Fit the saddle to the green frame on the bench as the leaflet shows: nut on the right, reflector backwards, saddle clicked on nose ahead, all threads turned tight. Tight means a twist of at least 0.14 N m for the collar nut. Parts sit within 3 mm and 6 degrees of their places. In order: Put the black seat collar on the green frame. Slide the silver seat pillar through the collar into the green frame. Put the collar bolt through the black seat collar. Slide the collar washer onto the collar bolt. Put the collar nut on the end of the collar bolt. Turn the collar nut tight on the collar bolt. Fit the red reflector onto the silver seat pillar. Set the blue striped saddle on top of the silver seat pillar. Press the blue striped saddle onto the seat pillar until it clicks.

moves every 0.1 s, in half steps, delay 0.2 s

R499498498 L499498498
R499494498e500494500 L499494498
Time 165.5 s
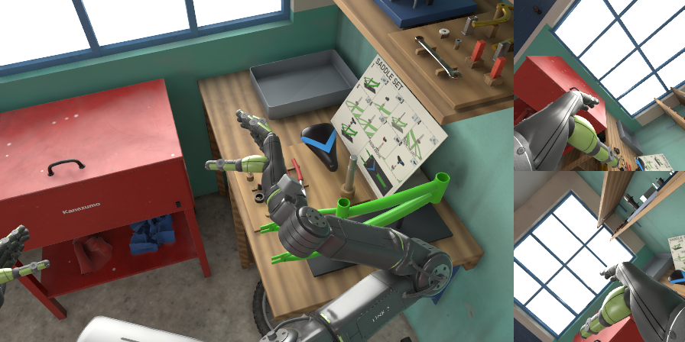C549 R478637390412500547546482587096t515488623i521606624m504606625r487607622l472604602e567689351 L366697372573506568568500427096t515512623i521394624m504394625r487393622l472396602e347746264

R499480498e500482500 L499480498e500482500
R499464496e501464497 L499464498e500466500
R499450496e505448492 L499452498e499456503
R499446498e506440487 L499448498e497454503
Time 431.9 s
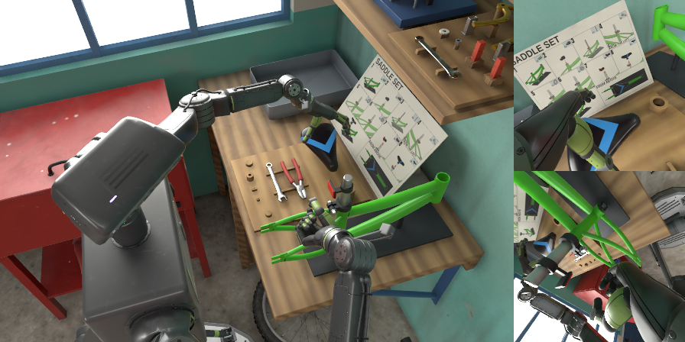C549 R519711404460491591492599507007t517531606i518563608m507543574r490540566l478539559e519720293 L543750500507596474403501477096t515528613i521381615m504380616r487378612l472383593e446698480

Lt500496502
Lt500508496i500494497m500496499
Lm500496499
hold
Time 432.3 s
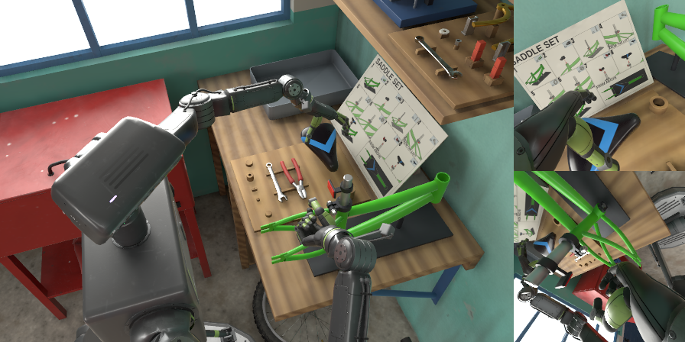C549 R519711404460491591492599507007t517531606i518563608m507543574r490540566l478539559e519720293 L543750500507596474403501477096t515519618i521385618m504382617r487378612l472383593e446698480

hold
L499500496
L499512496
L498524494503502501500
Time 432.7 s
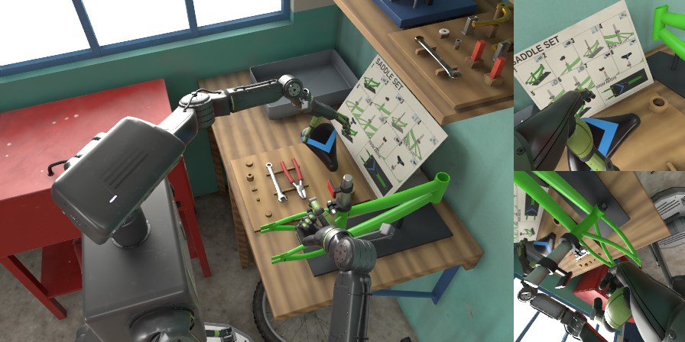C549 R519711404460491591492599507007t517531606i518563608m507543574r490540566l478539559e519720293 L543750500507596474403501477096t515527614i521379614m504379616r487378612l472383593e446698480

L497526493
L500524494
L500524494
L499524492
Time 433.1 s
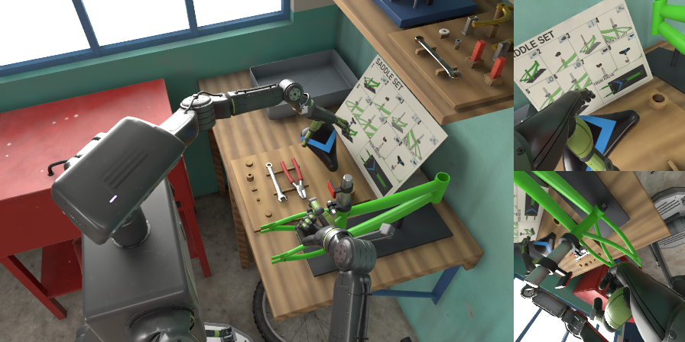C549 R519711404460491591492599507007t517531606i518563608m507543574r490540566l478539559e519720293 L542755500506597475403500478096t515527614i521379614m504379616r487378612l472383593e446699480

L500522494
L500518496
L499512496
L499502496
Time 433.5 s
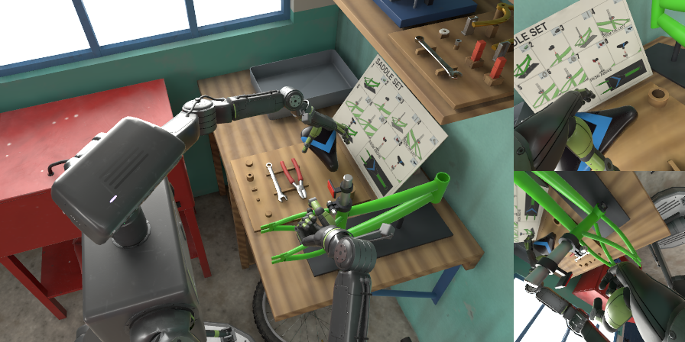C549 R519711404460491591492599507007t517531606i518563608m507543574r490540566l478539559e519720293 L543761499506597475403501478096t515527614i521379614m504379616r487378612l472383593e447702479

hold
Lt500497502i500505504m500506504r500505504l500506505
Lt500488507i500512508m500512508r500511508l500512509
Li500512508m500512508r500512508l500511508
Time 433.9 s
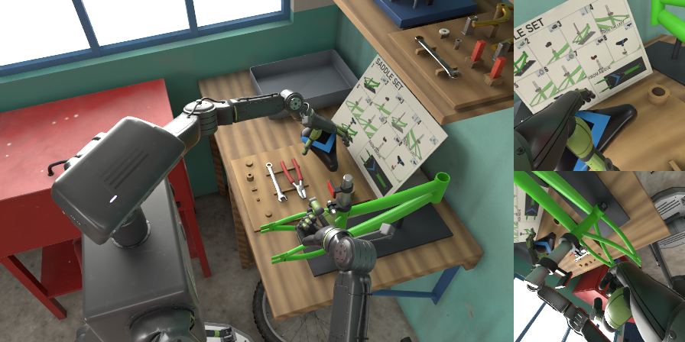C549 R519711404460491591492599507007t517531606i518563608m507543574r490540566l478539559e519720293 L543763499506597475403500478096t515527614i521380615m504379617r487379612l472385594e447703478

Li500513507m500512506r500513506l500505504
Lt500496502i500513504m500513502r500513503
Lt500497502i500513503m500512501r500512501
Lt500494503i500510501m500512500r500513500
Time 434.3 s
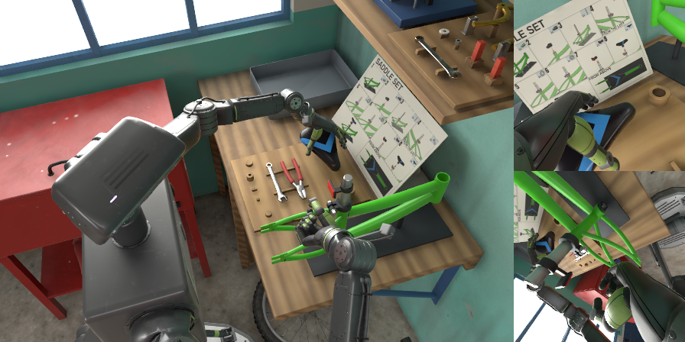C549 R519711404460491591492599507007t517531606i518563608m507543574r490540566l478539559e519720293 L543762499506597476403501478096t515515621i521396625m504395625r487395621l472395602e447703478

Lt500490503i500512500m500513500r500513500
Lt500488502i500511500m500512500r500513500
Lt500490501i500511500m500500501r500499501
Lt500489500i500511500m500497500
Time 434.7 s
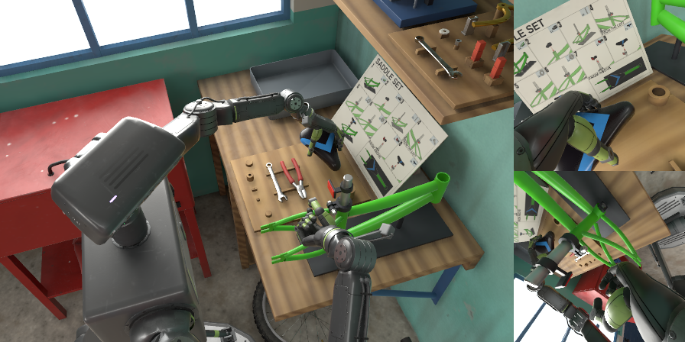C549 R519711404460491591492599507007t517531606i518563608m507543574r490540566l478539559e519720293 L543762499506597476403501478084t515508624i521409626m504408625r487406621l472395601e447703478

R497496497 Lt500497501i500501500m500502500r500502500
Lt500486502i499508500m500507499r500501500
Lt501474501i499515499m500511499r500503500l500502501
R499498498 Lt501468499i499518498m500510499r500504500
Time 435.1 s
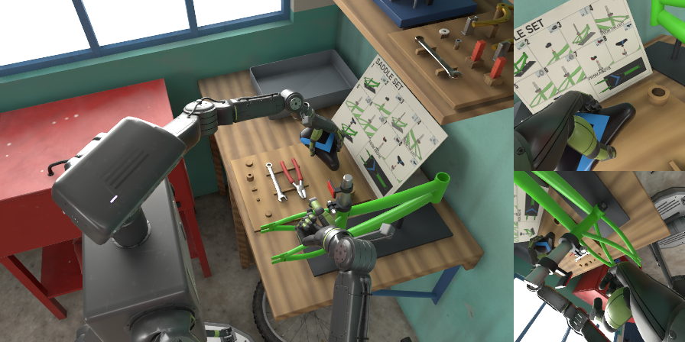C549 R519710404460491591492599507007t517531606i518563608m507543574r490540566l478539559e519720293 L543762499506597475402501478076t515501625i521413626m504409625r487407622l472394601e447703478

Li499518498m500510499
Li499519498m500511499l499500500
Lt499471499r501505500
hold
L497494499
L497474499
L495450498
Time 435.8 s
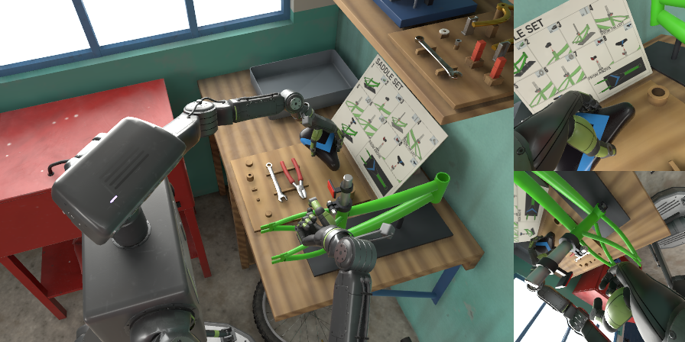C549 R519710404460491591492599507007t517531606i518563608m507543574r490540566l478539559e519720293 L543762499506597475402501478071t516498625i521414625m504410625r487408621l472395602e447703478

L492428490500494500500l500499500
L486420480500486500500
L473418459500478500500
L462420442501470502500l500502501
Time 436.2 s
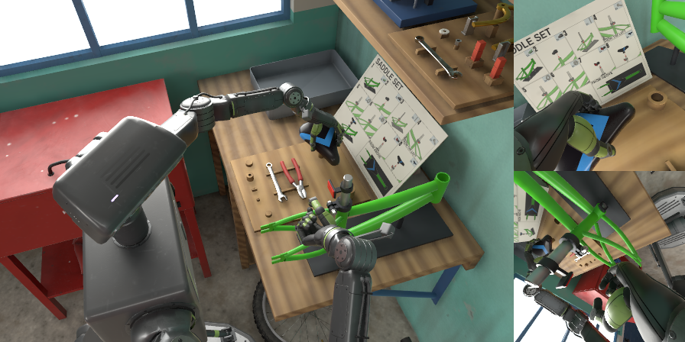C549 R519710405460491591492599507007t517531606i518563608m507543574r490540566l478539559e519720293 L542754498506597475403500476071t515498625i521414625m504410625r487407621l472395601e444699480

L457422433499466503500
L458422431499464503500
L458422431499464503500r500505500l500499499
L458422431499464503500
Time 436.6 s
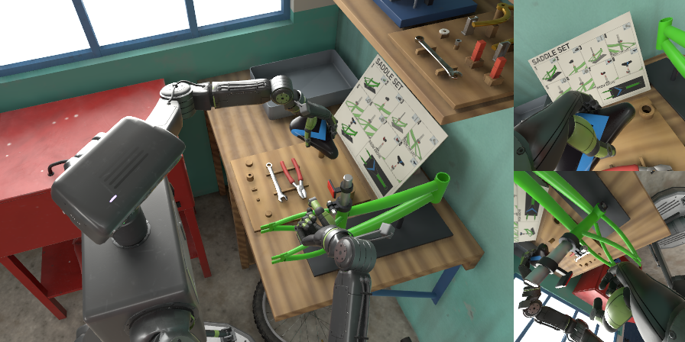C549 R519710404460491591492599507007t517531606i518563608m507543574r490540566l478539559e519720293 L534736486511597477411499454071t515498625i521414625m504410625r487407621l472396602e429689485

L458424431499466503500
L459422428499466503500e511482502
L465422426499466503500e532484500
L473424425500466504500
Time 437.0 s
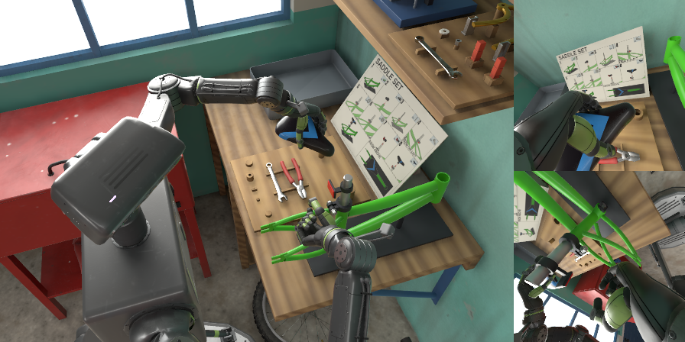C549 R519710404460491591492599507007t517531606i518563608m507543574r490540566l478539559e519720293 L525720471516597481427499432071t515498625i521414625m504410625r487408621l472394601e426684486

L481428424498466505500
L488434425498466505500
L497444432500468504500e597482479
L507452440499472503500e587456475
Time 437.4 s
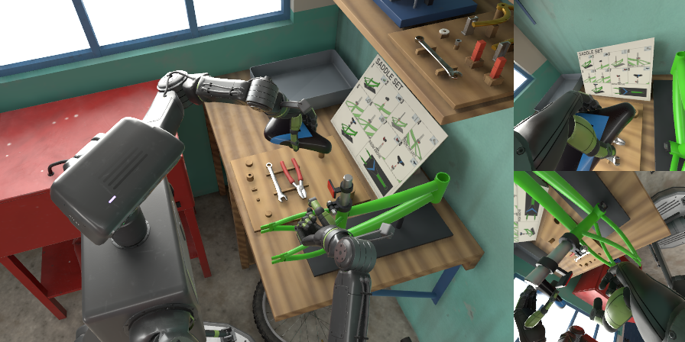C549 R519710404460491591492599507007t517531606i518563608m507543574r490540566l478539559e519720293 L520706458519597485445498417071t515498625i521414625m504410625r487408621l472394601e436683485

Re500496500 L514456443499472503500e570418475
L522458442500468504500e566388466
L531460441500464504500e567382450
L543462440499464503500e570396436
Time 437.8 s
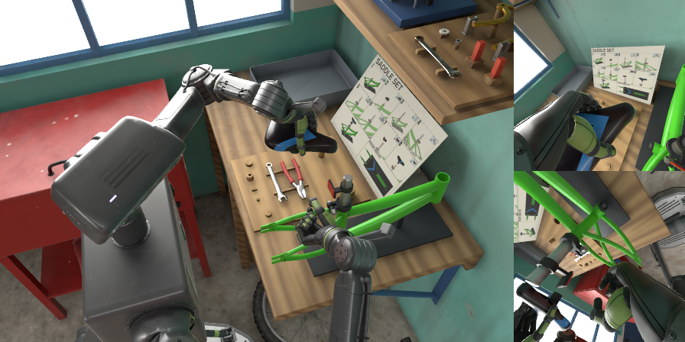C549 R519710404460491591492599507007t517531606i518563608m507543574r490540566l478539559e519719293 L522695445521597490469497405071t515498625i521414625m504410625r487408621l472394601e458667479

L555468442501464502500e572416425
L567474442501464502500e575426411
L576474436499466503500e571428395
L576474436499468503500e563436385
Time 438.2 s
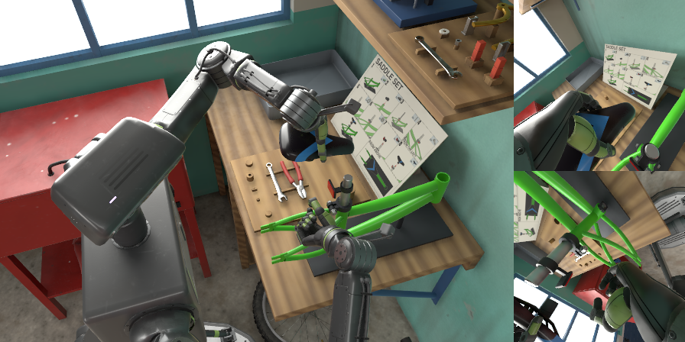C549 R519710404460491591492599507007t517531606i518563608m507543574r490540566l478539559e519720293 L531690434521598495493496400071t515498625i521414625m504410625r487408621l472394601e469651468

L564480445500470500500e550452392
L542494464500480500500e532472423
L523506482500490500500e517488455
hold
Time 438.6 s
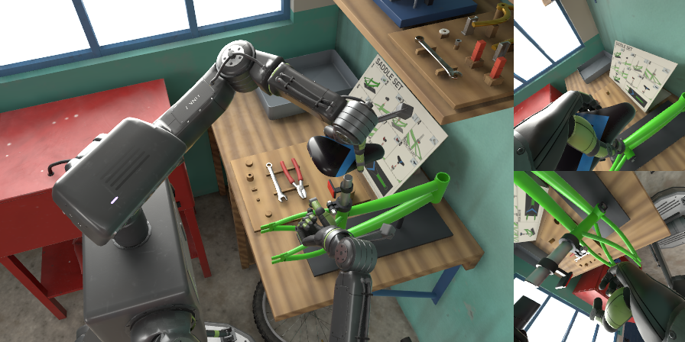C549 R519710404460491591492599507007t517531606i518563608m507543574r490540566l478539559e519719293 L548685420520598500520496402071t515498625i521414625m504410625r487408621l472394601e484636441

L498498501499500498500
hold
hold
hold
